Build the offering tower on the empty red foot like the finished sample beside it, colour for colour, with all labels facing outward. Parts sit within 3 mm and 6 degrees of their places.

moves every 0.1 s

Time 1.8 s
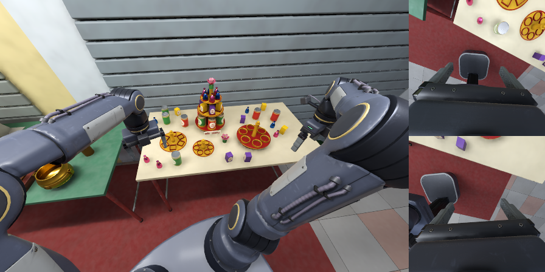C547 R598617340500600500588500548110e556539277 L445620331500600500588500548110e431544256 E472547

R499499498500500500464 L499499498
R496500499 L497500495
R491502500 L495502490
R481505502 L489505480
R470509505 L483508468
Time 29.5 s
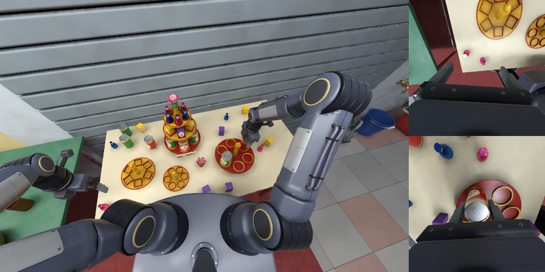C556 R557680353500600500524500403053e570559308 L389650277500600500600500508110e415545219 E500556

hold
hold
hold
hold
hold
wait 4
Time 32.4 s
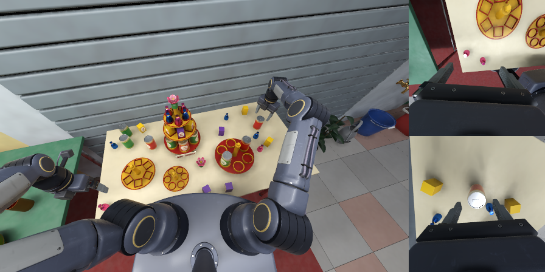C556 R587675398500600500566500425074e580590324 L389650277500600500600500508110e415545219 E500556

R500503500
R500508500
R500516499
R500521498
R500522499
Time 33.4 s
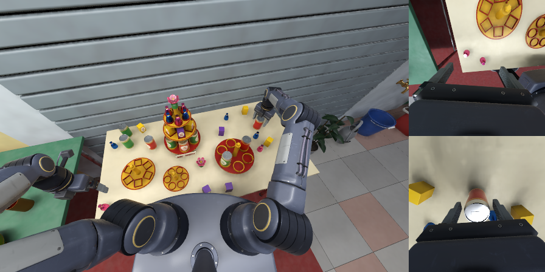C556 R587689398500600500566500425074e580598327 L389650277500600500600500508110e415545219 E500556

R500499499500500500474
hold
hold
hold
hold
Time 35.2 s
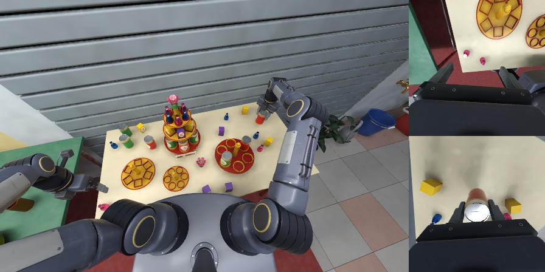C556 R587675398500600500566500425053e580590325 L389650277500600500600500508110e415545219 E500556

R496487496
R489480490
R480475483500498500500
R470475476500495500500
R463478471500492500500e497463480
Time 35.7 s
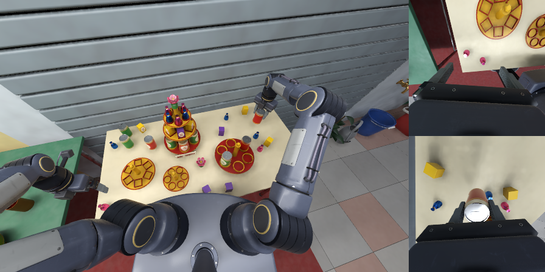C556 R577665390500600500570500428053e578577319 L389650277500600500600500508110e415545219 E500556

R460483469500490501500e496468480
R458486469500490501500e492472482
R457491469499490500500e490477485
R457495470499490500500
R456499470500490500500
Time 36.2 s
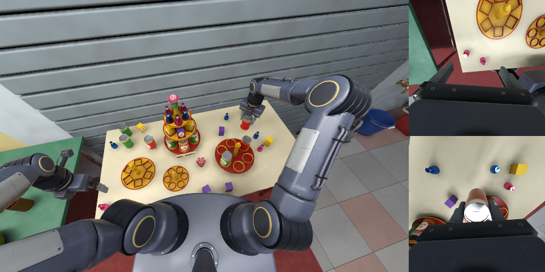C556 R554660374500600500582500443053e574562310 L389650277500600500600500508110e415545219 E500556

R457502470500490501500
R459504468500490501500
R460505467500491500500
R462508465500490500500
R463511464500490500500
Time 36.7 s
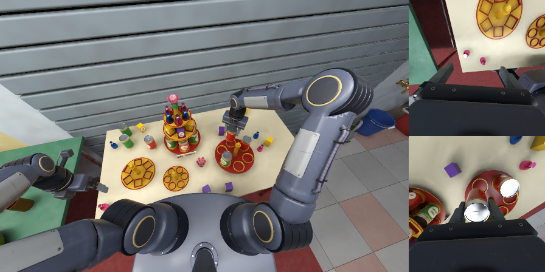C556 R532664356500600501591500459053e567555306 L389650277500600500600500508110e415545219 E500556

R471517469500491500500
R478522476499492500500
R488522486499495501500
R495521493500497501500
R499517498
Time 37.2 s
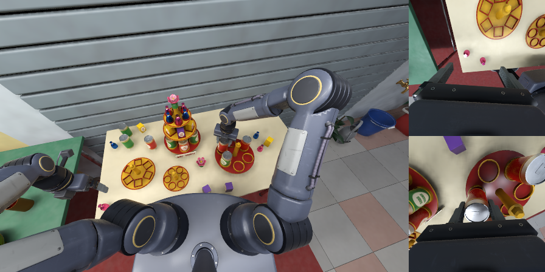C556 R524675347499600500595500469053e561557309 L389650277500600500600500508110e415545219 E500556

R500514499
R501512500
R501509500
R501505499
hold
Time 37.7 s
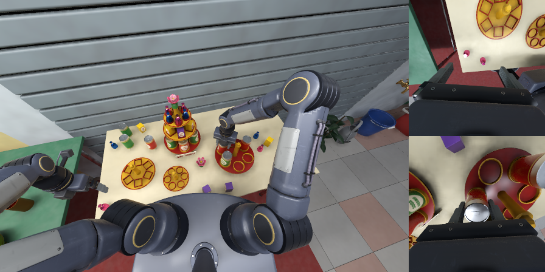C556 R524680347500600500595501469053e559560313 L389650277500600500600500508110e415545219 E500556

hold
R501500499500500500510
hold
hold
hold
R500496499 L502500501500500500464
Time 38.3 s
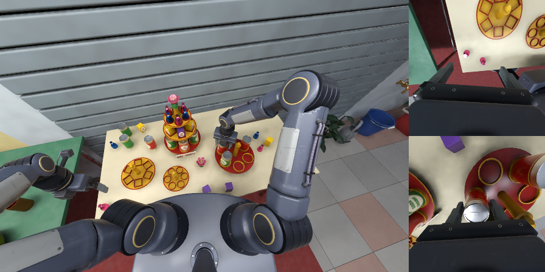C556 R524681347500600500595500469063e559560313 L389650277500600500600500508110e415545219 E500556

R500490499 L505501506
R500481499e507492491 L509502514500501500500
R501469499e510487485 L514505524500502500500
R501462499500500499500e510483481 L519508532500503500500
R501460500 L522509539500505500500
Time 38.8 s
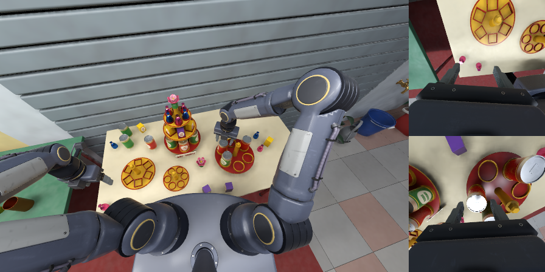C556 R524668347500600500595500469063e563555307 L395653288500600499600500505074e415541234 E500556

R505466496 L523509543501506500500
R511475491 L523510544501506501500
R521482482 L523511544501505501500
R531487473 L522512544501505500500
R538490468500500500540 L521513545501506499500
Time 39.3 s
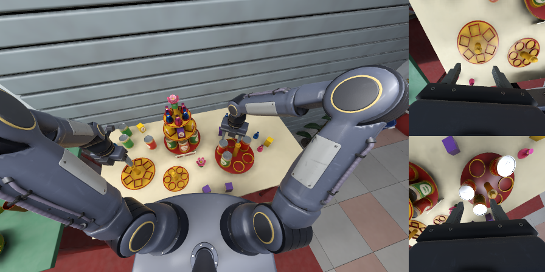C556 R533656340500600501595500469063e570546293 L406659311499600499600501495074e431537272 E500556

R541493467500500500540 L520514546501506499500
R542495466499500500540 L517514547501506499500
R542497465499500500540 L514515547501506499500
R541498466500500500527 L510516547501506499500
R542498465 L506517548501506500500
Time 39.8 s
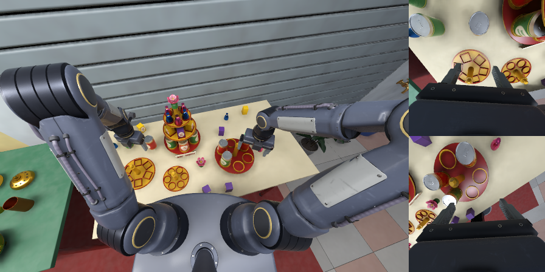C556 R555653323500600501595500469110e579540271 L414667337500600500599500484074e436547295 E500556

R542497464 L505516546500505500500
R541497465 L505513541500505500500
R541497465 L505510530501504500500
R542497465 L504506520
R542497464 L502502511
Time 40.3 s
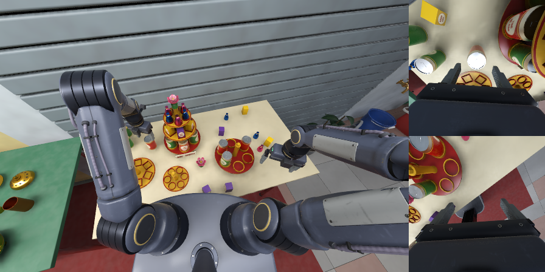C556 R578652305500600501595501469110e578537249 L416674356500600499597500477074e438557308 E500556

R541498466
R541498466 L500500500
R543497465
R539497468
R536498470
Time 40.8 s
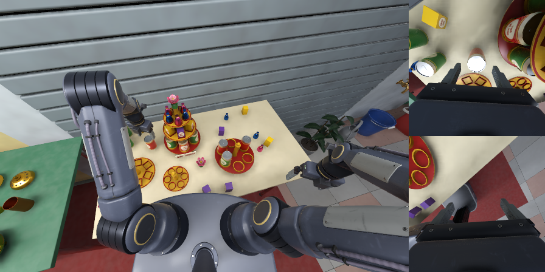C556 R600651287500600501595501469110e572536239 L417675358500600500597500477074e438558309 E500556

R527498477
R518498485
R509499492
R504500496
hold
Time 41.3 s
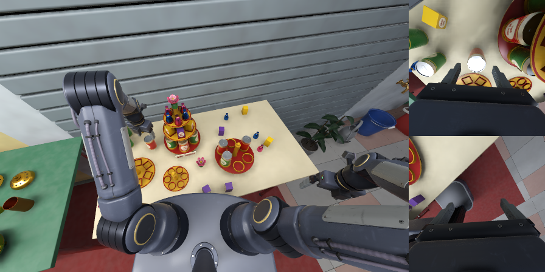C556 R609650280500600500595500469110e572536239 L417675358500600500597500477074e438558309 E500556

hold
hold
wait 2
R499500500 L499499499
L498499499
hold
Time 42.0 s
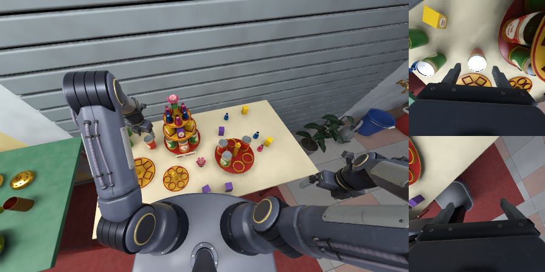C556 R609651280500600500595500469110e572536240 L416674358500600500597500477074e438558309 E500556

hold
hold
L500504499
L500509499
L500515499
L500520499500500499500
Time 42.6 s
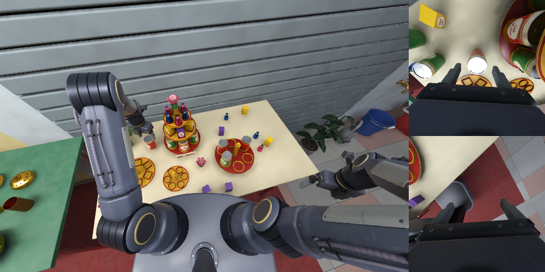C556 R609651280500600500595500469110e572536240 L416678358500600500597500477074e437560311 E500556

L500523499
L499523499e500515512
L500518499
L500511499
L500505499
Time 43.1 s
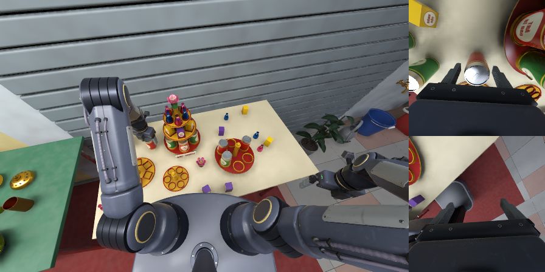C556 R609651280500600500595500469110e572536239 L416689357500600500597500477074e436567316 E500556

hold
hold
L500499500500500500474
hold
hold
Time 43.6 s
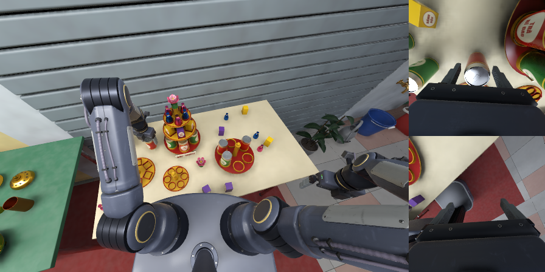C556 R609651280500600500595500469110e572536239 L416689358500600500597500477074e436567316 E500556

hold
hold
hold
hold
hold
L500499499500500500495
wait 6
L499493499
